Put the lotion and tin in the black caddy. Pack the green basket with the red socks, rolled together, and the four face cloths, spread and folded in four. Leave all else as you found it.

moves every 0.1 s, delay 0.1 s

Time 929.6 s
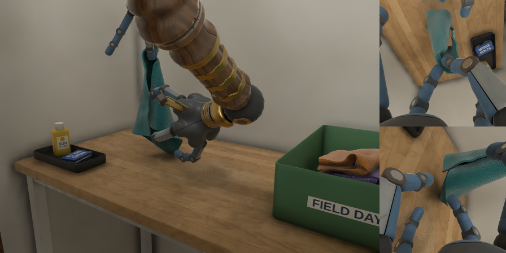C514 R485557456442538572570477568040t500465679i600500676m500525679r430500679e480467336 L473507483500600501485501401003t500511680i616500677m499488679r371500671e405463407

Ri509500497
R499500499500501501500i509500497
R498500499499502503500i509500497
R497500500498503504500i509500496
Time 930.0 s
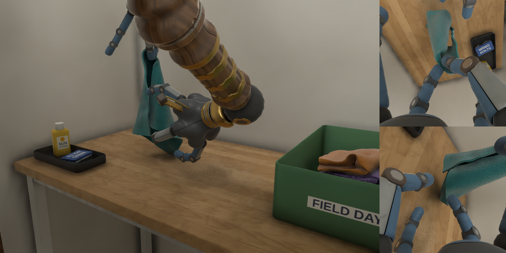C514 R485557456442538572570478568040t500465679i611500673m500525679r430500679e480467336 L473507483500600501485501401003t500511680i616500677m499488679r371500671e405463407

R497501500497503505500i509500496
R497501499497504506500i508500497
R497501500497505507500i505500498
R496501500496505508500i504500498
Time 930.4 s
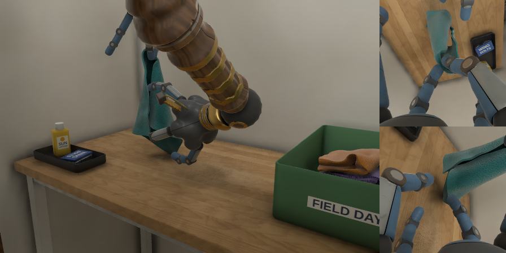C514 R484558456443536574575487565040t500465679i622500668m500525679r430500679e480467336 L473507483500600501485501401003t500511680i616500677m499488679r371500671e405463407

R496501499496505508500i504500498
R495501499496505507500
R495502499496505507500i503500499
R496501500497505508500i503500499
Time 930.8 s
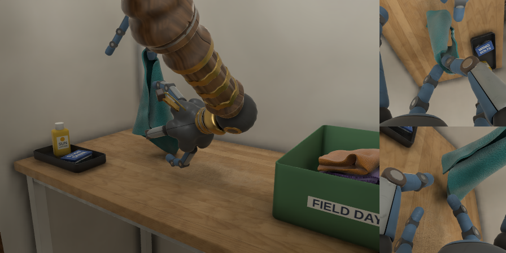C514 R482558456444534576581500559040t500465679i626500667m500525679r430500679e479467336 L473507483500600501485501401003t500511680i616500677m499488679r371500671e405463407

R496501499497505508500i503500499
R496501499496505507500i503500499
R496502499496505507500i503500499
R496502500496505507500i503500499
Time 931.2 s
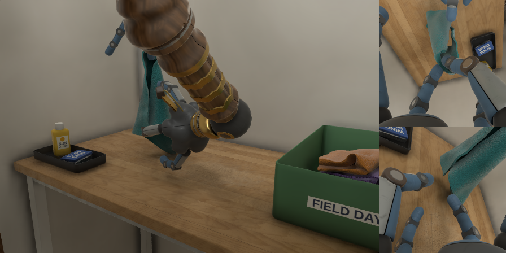C514 R481559456446532578584513552040t500465679i630500665m500525679r430500679e479467335 L473507483500600501485501401003t500511680i616500677m499488679r371500671e405463407

R496501499496505507500i503500499
R495501499497505508500i503500499
R496501500497505508500i503500498
R497501500496505507500i503500498
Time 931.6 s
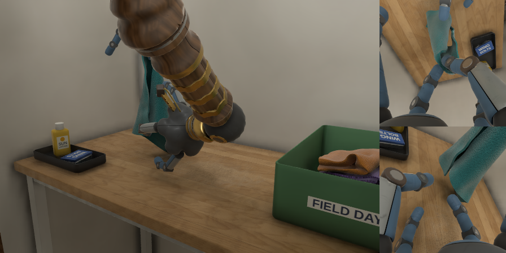C514 R479560457449530580586527544040t500465679i634500664m500525679r430500679e478466334 L473507483500600501485501401003t500511680i616500677m499488679r371500671e405463407

R496501499496505507500i503500498
R495501499496505507500
R496501500497505507500i503500499
R496501500497505507500i503500499
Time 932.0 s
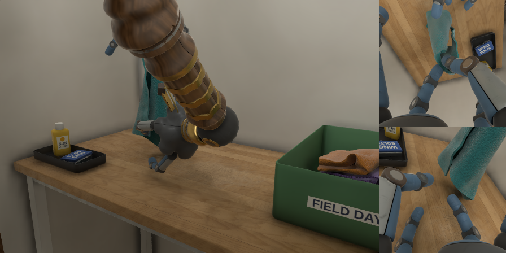C514 R478561457452530582585539535040t500465679i636500663m500525679r430500679e477466333 L473507483500600501485501401003t500511680i616500677m499488679r371500671e405463407

R496502500496505508500i502500499
R496502501496505508500i501500499
R496501503496505507500
R496501504496505507500
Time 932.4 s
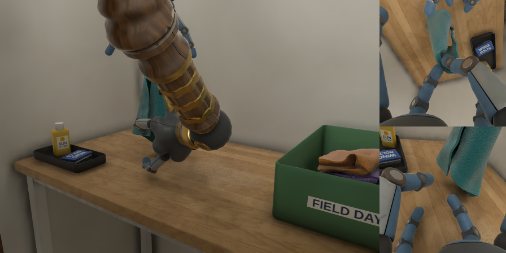C514 R477562457455529584582551526040t500465679i639500661m500525679r430500679e476466333 L473507483500600501485501401003t500511680i616500677m499488679r371500671e405463407

R496502505497505507500
R496502506497505507500
R496502507496505508500
R496502506496505507500
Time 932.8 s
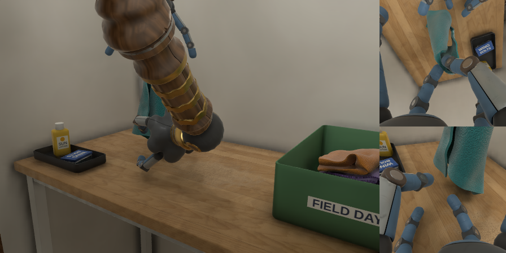C514 R475563460458529586577562517040t500465679i639500661m500525679r430500679e477466334 L473507483500600501485501401003t500511680i616500677m499488679r371500671e405463407

R496501505497504506500
R496501503498503504500
R498500502498502503500
hold
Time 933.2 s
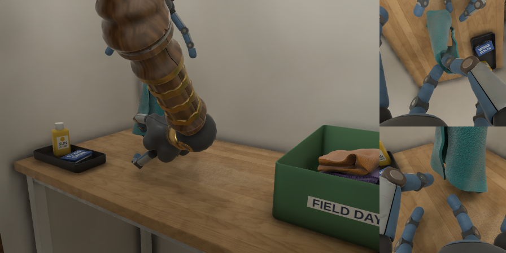C514 R474564463460529587572569509040t500465679i639500661m500525679r430500679e477466335 L473507483500600501485501401003t500511680i616500677m499488679r371500671e405463407

R499500499500501500500
R499500499
hold
hold
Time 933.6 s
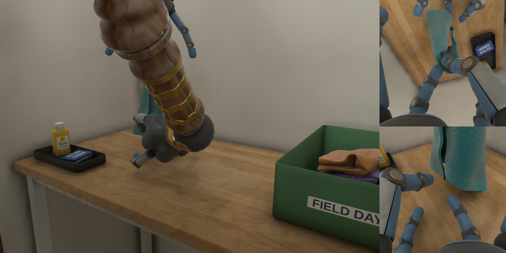C514 R474564463461530587570571507040t500465679i639500661m500525679r430500679e477466335 L473507483500600501485501401003t500511680i616500677m499488679r371500671e405463407

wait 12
R498499501
R497499503
R496499506
R496499508
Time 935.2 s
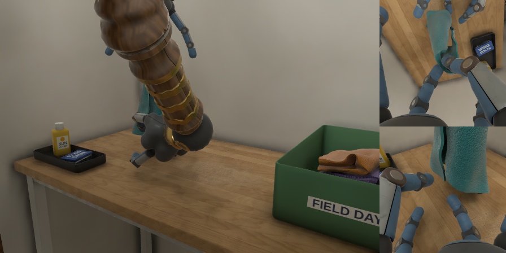C514 R473564464461530587571571507040t500465679i639500661m500525679r430500679e477466336 L473507483500600501485501401003t500511680i616500677m499487679r371500671e405463407

R495498509
R494498510
R494498510
R494499510
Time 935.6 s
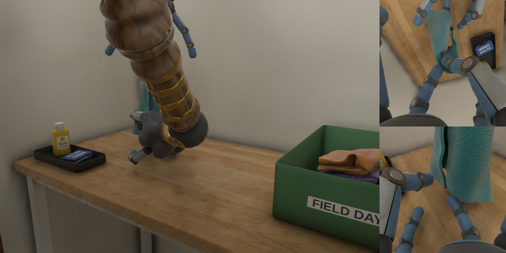C514 R471564469461529587570571507040t500465679i639500661m500525679r430500679e479467338 L473507483500600501485501401003t500511680i616500677m499487679r371500671e405463407

R494499509
R494498510
R493497510
R494497509
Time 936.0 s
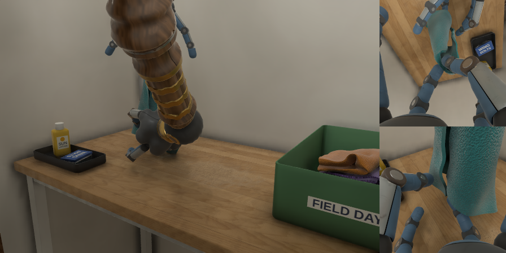C514 R468563474461529587570571507040t500465679i639500661m500525679r430500679e480466342 L473507483500600501485501401003t500511680i616500677m499487679r371500671e405463407

R495497508
R495497508
R496498506
R497498503
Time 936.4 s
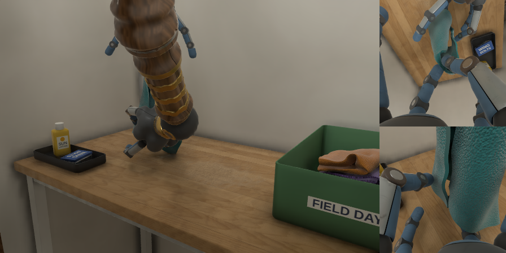C514 R466562478461530587571570507040t500465679i639500661m500525679r430500679e481466344 L472507483500600501485501401003t500511680i616500677m499487679r371500671e405463407

R498498501
hold
hold
hold
hold
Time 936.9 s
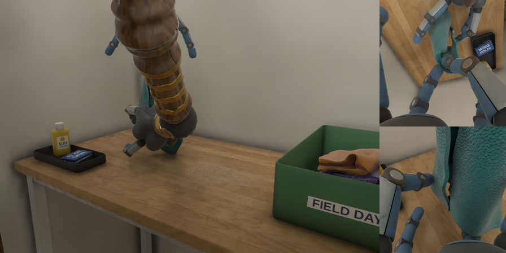C514 R466562478461530587571571507040t500465679i639500661m500525679r430500679e482466345 L472507483500600501485501401003t500511680i616500677m499487679r371500671e405463407

hold
R500500499
hold
hold
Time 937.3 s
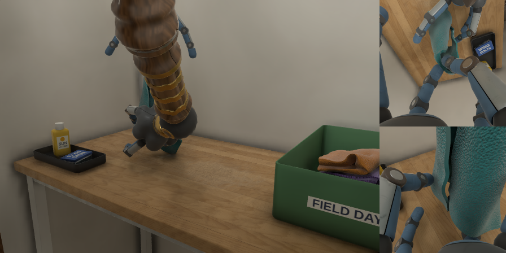C514 R466562478461530587571571507040t500465679i639500661m500525679r430500679e482466345 L472507483500600501485501401003t500511680i616500677m499487679r371500671e405463407

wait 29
Rt500505501m500496500
Rt500506500
Rt500506500m500496500
Rt500506500m500496500
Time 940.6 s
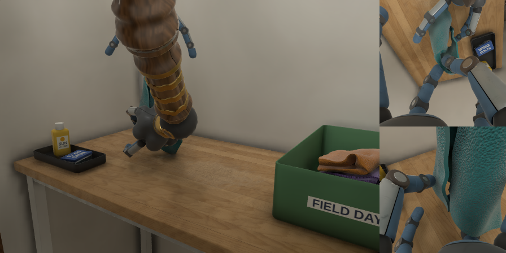C514 R466562478461530587571571507032t500470679i639500661m500522679r430500679e482466345 L472507483500600501485501401003t500511680i616500677m499487679r371500671e405463407

Rt500506500m500496500
Rt500506500m500496500
Rt500507500m500496500
Rt500507499m500495499
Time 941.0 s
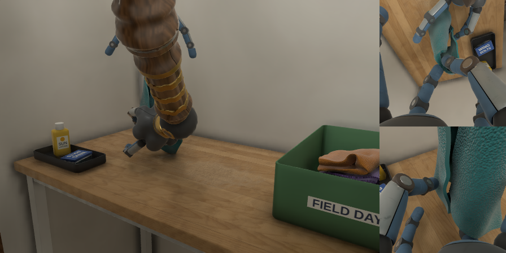C514 R466562478461530587571571507020t500478679i639500661m500518680r430500679e482466345 L472507483500600501485501401003t500511680i616500677m499487680r371500671e405463407

Rt500507499m500494498
Rt500507499m500494497
Rt500507499m500494497
Rt500507498m500494497
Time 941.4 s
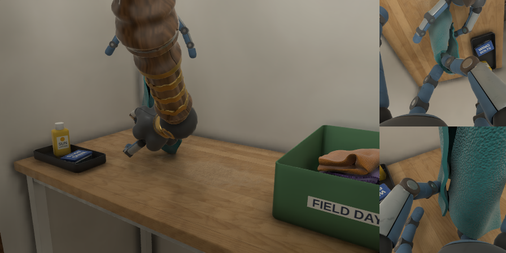C514 R466562478461530587571571507005t500487678i639500661m500511677r430500679e482466345 L472507483500600501485501401003t500511680i616500677m499487680r371500671e405463407

Rt500509497m500495498
Rm500494498
hold
Rt500507496m500493497
Rm500492496
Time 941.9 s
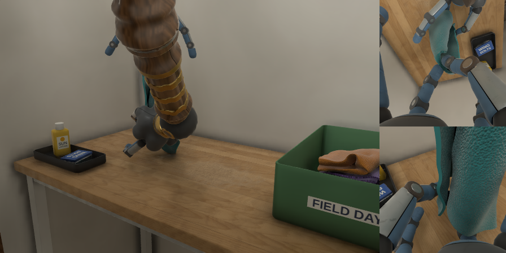C514 R466562478461530587571571507002t500490679i639500661m500511678r430500679e482466345 L472507483500600501485501401003t500511680i616500677m499487680r371500671e405463407

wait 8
Ri493500505
Ri492500506
Ri492500505
Ri492500505
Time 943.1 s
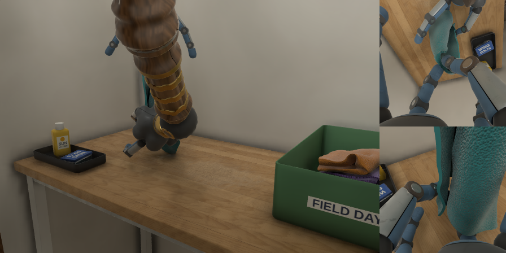C514 R466562478461530587571571507001t500490679i633500665m500511678r430500679e482466345 L472507483500600501485501401003t500511680i616500677m499487680r371500671e405463407

Ri492500505
Ri491500505
Ri491500505
Ri491500504
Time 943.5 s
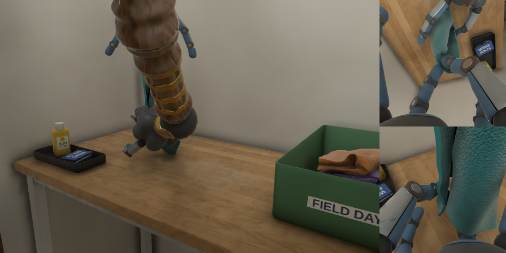C514 R466562478461530587571571507001t500490679i623500671m500511678r430500679e482466345 L472507483500600501485501401003t500511680i616500677m499487680r371500671e405463407

Ri491500504
Ri491500504
Ri491500504
Ri491500503
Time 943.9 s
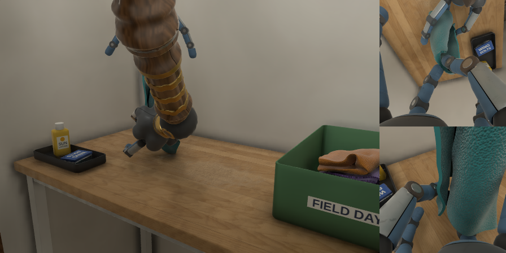C514 R466562478461530587571571507001t500490679i614500675m500511678r430500679e482466345 L472507483500600501485501401003t500511680i616500677m499487680r371500671e405463407

Ri491500503
R499499498i491500503 L499499499500499500500
R500499496499499499500i491500503 L499500499500497500500
R502500492i491500502 L498500498500496500500
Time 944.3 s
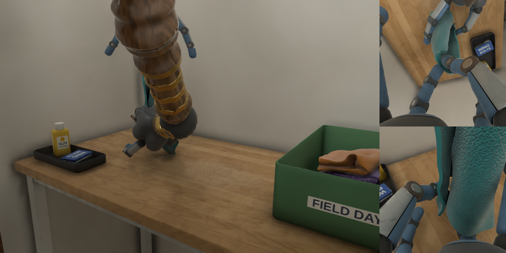C514 R466562478461530587571570507001t500490679i602500680m500511678r430500679e482466345 L472507483500600500487500401003t500511680i616500677m499487680r371500671e405463407

R503500489498499498500i491500502 L496501497500493500500
R503499487497498497500i491500502 L496502497500491499500
R504499484496497496500i491500502 L495502497500490499500
R505499483496497495500i492500501 L495502497500490499500
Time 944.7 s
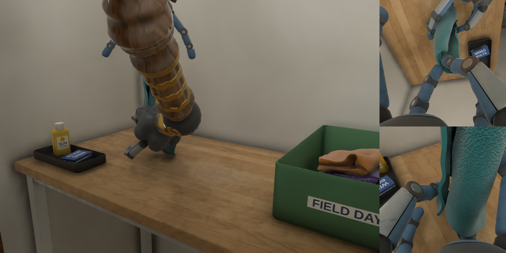C514 R467563473460535585573568506001t500490679i591500682m500511678r430500679e479466340 L471508482500600500498500400003t500511680i616500677m499487680r371500671e404464407

R505498484496497495500 L496502496500489499500
R504497484496497495500i496500500 L496502496500489499500
R504497484495497495500i496500500 L495502497500489499500
R504497484495497495500 L495502497500489499500
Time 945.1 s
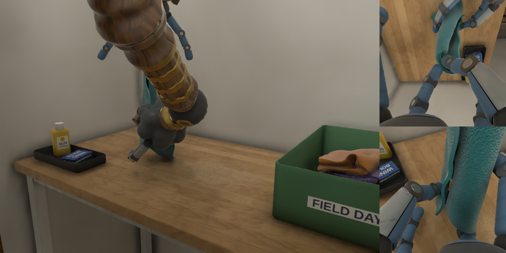C514 R469562466459542581577563506001t500490679i585500683m500511678r430500679e475466332 L470509481501600501513500401003t500511680i616500677m500487680r371500671e400464406

R504496485496497495500i497500500 L495502496500489500500
R504496485496497495500i497500499 L495503496500489500500
R505495485495497495500 L495503497500489499500
R504495485495496495500i498500499 L495502497500489499500
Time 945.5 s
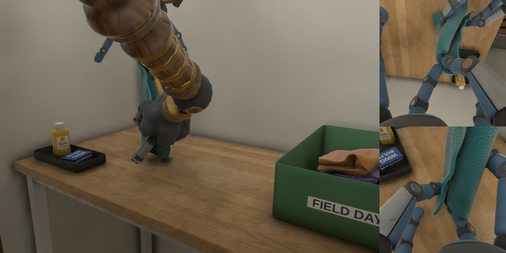C514 R472561459460553575583556505001t500490679i580500683m500511678r430500679e472465325 L468511480502600501533500405003t500511680i616500677m501487680r371500671e396465406

R504495486495496495500i497500499 L495502497500490499500
R504495485495496495500i496500499 L496502497500490499500
R504494486495497494500i496500499 L495502497500489499500
R504493486495497494500i496500499 L495502496500489499500
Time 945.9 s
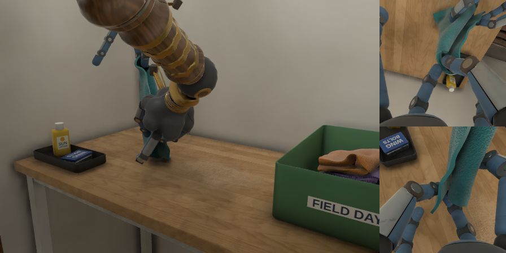C514 R474559452460562568587550506001t500490679i576500681m500511678r430500679e470465320 L466512479503600501548500412003t500511680i616500677m501487680r371500671e392466406

R503493486495497495500i496500499 L496502496500489499500
R504492487495497495500i496500499 L495503497500489500500
R503492488495496494500i496500499 L495503497500489500500
R503491488495496494500 L496502497500489499500
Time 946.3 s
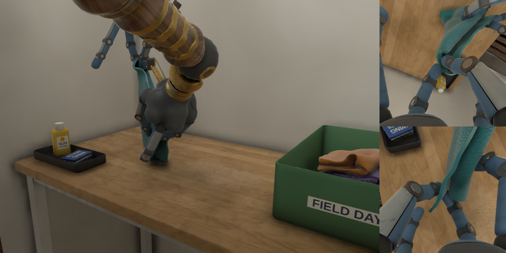C514 R476556446463570561590542506001t500490679i571500680m500511678r430500679e467463315 L464514477503600502563500422003t500511680i616500677m502488679r371500671e388466407

R503491488495496495500i497500499 L496502497500489499500
R502491488495496495500 L495502496500489499500
R502490489495497494500 L495502496500489499500
R502490489494497494500 L495502497500489499500
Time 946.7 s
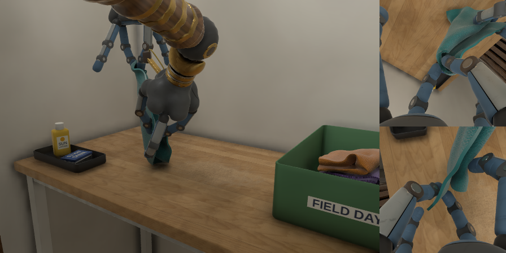C514 R478552440466578553593535509001t500490679i568500679m499511678r430500679e466463312 L463515476504600503575499434003t500511680i616500677m502488679r371500671e384466407

R502490489494496495500 L495502497500489499500
R502490490495496495500 L495502497500489499500
R502489490495496494500 L496503497500489500500e490500504
R501488490494496494500 L495503496500489500500e490500504
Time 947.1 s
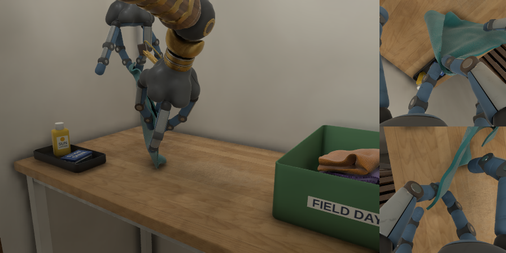C514 R479548436470584545595528511001t500490679i568500679m499511678r430500679e465462310 L461516475505600503586498448003t500511680i616500677m503488679r371500671e380466407

R501488491494496494500 L496502496500489499500
R501488492494497494500 L495502497501489499500
R501488492494497494500 L495502497501489499500
R501488493495496495500 L496502497500489499500
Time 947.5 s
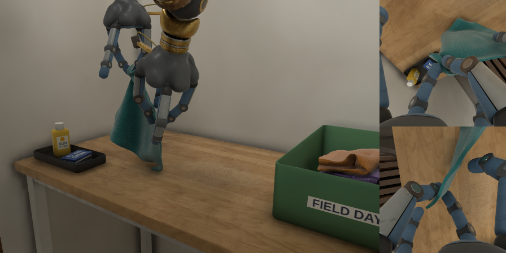C514 R480543431476590536597520514001t500490679i568500679m499511678r430500679e465462309 L459518474505600505593498464003t500511680i616500677m503488679r371500671e375466409

R500487494495496495500 L495502497500489499500
R500487493494496494500 L495503496500489500500
R500487493494496494500 L495502496500489500500
R499487494494496494500 L496502497500489499500
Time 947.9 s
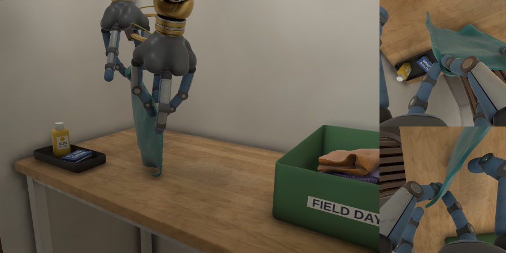C514 R481537428483595527597512519001t500490679i568500679m499511678r430500679e466462309 L457519473504600506598497481003t500510680i616500677m504488679r371500671e371466409

R499487495494496494500 L496502497500489499500
R499487495494496494500 L495502497500490499500
R499487496494497494500 L495502497500490499500
R498486497494497494500 L496503496500489500500
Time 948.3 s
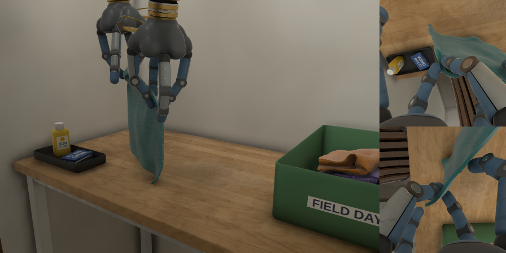C514 R481532426490598518597505524001t500490679i568500679m499511678r430500679e468463311 L456520472505600506600495498003t500510680i616500677m504488679r371500671e368466409

R498486496494496494500 L496503496500489500500
R498487496494496494500 L496502497500489499500
R498488498495497495500 L496501497500490499500
R498489499496497495500 L496501497500492500500
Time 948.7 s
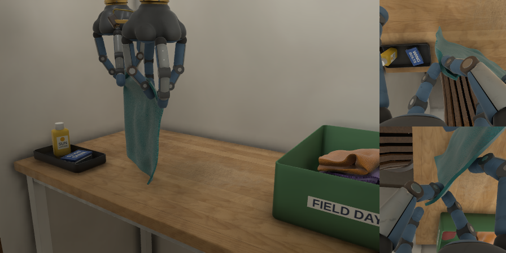C514 R480526425499600509596499529001t500490679i568500679m499511678r430500679e470464315 L454522471505600507599494515002t500510680i616500677m505488679r371500671e366466408

R498491499496497496500 L497501498501494500500
R499494499 L498501498501495500500
R499497498499500499500
hold
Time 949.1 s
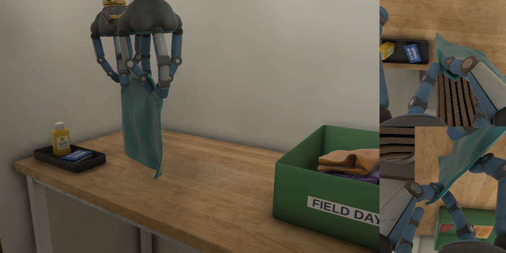C514 R480523425503600505595496532001t500490679i568500679m499511678r430500679e472464318 L453522470504600508597494524002t500510680i616500677m505488679r371500671e364465408

hold
hold
R500500499
hold
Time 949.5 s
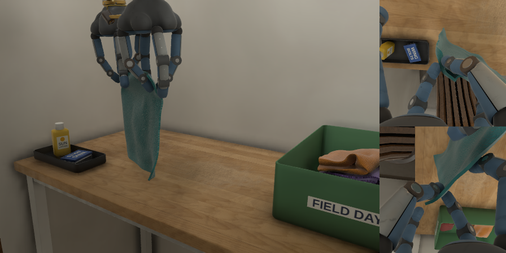C514 R480523425503600505595495532001t500490679i568500679m499511678r430500679e472464318 L453522470504600508597494524002t500510680i616500677m505488679r371500671e364465408

hold
R501503499 L501502500
R503506499 L502506501e502500503
R505510500499500501500 L503510502
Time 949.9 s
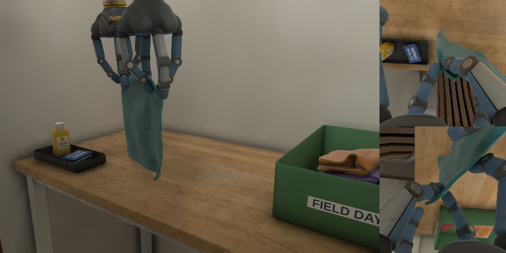C514 R480524425503600505595495532001t500490679i568500679m499511678r430500679e472464318 L453523471504600508597494524002t500510680i616500677m505488679r371500671e364465408

R506513501 L504514503
R507516502 L506516505
R509516503500500501500 L507516506
R511516504 L508515506
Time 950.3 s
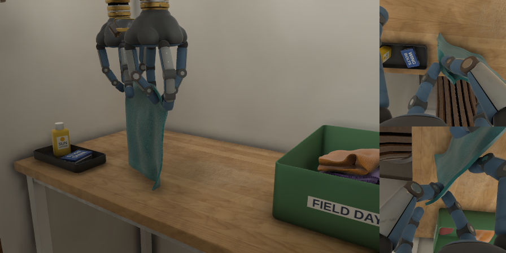C514 R483530426502600503595497532001t500490679i568500679m499511678r430500679e472465319 L456530473504600508597494524002t500510680i616500677m505488679r371500671e367466408

R512515505500500501500 L510514506
R512514505500500501500 L511514506
R512514506500500501500 L511514507
R513514506499500501500 L511514507
